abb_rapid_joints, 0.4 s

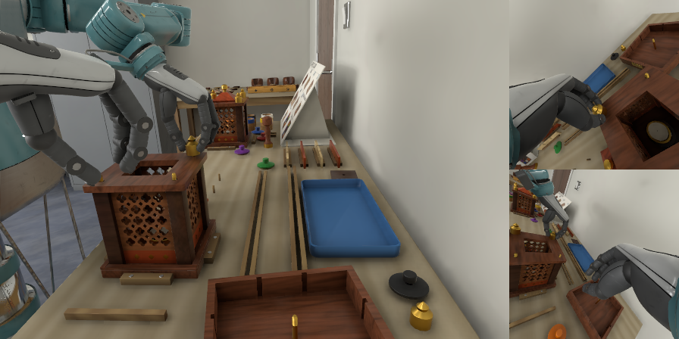R joints 52 76 -52 124 92 -38 2, 421 -208 1058, 3 36 -93, 74 62 26, 16, tips 15 31 125, 24 63 125, 6 63 126. L joints 86 27 -94 123 42 -93 97, 428 62 1002, 0 2 -100, -100 0 0, 17, tips 15 -31 124, 24 -64 125, 6 -62 125. Torso joints 362. Base. Camera 590 -494 1153, -9 94 -34, 100 8 -5
T_ROB_R: MoveAbsJ [51.5,76.3,-52.5,124.4,92.0,-38.5,2.1], vmax, fine, tool0;
T_ROB_R: g_MoveTo 16.2;
T_ROB_R: Set_thumb [15.3,31.3,124.6];
T_ROB_R: Set_index [24.4,62.5,125.4];
T_ROB_R: Set_middle [6.4,62.5,125.8];
T_ROB_L: MoveAbsJ [85.9,27.1,-94.3,123.5,41.9,-93.0,96.7], vmax, fine, tool0;
T_ROB_L: g_MoveTo 16.8;
T_ROB_L: Set_thumb [15.3,-31.1,123.9];
T_ROB_L: Set_index [23.9,-63.7,125.3];
T_ROB_L: Set_middle [5.7,-62.0,124.7];
Set_torso [361.7];
Set_base [0.0,0.0,0.0];

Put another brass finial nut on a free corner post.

T_ROB_R: MoveAbsJ [51.6,76.2,-52.4,124.3,92.1,-38.5,2.1], vmax, fine, tool0;
T_ROB_R: g_MoveTo 16.5;
T_ROB_R: Set_thumb [15.3,31.4,124.6];
T_ROB_R: Set_index [24.4,62.6,125.3];
T_ROB_R: Set_middle [6.4,62.6,125.8];
T_ROB_L: MoveAbsJ [87.2,34.4,-95.5,124.5,43.5,-75.1,76.7], vmax, fine, tool0;
T_ROB_L: g_MoveTo 1.9;
T_ROB_L: Set_thumb [17.3,-48.1,117.9];
T_ROB_L: Set_index [21.9,-52.7,121.3];
T_ROB_L: Set_middle [5.7,-56.4,122.6];
Set_base [-0.1,0.1,0.0];
